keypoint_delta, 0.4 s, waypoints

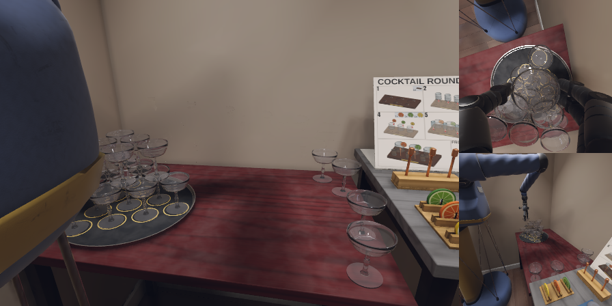R -410 186 678, 1 100 0, -85 1 53, 80, tips 0 -53 176, 15 49 178, -15 50 178. Camera 446, -1 34 94, 100 3 0

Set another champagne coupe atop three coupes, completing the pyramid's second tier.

R500515499486500508512500493t500511499i500492499m500490499
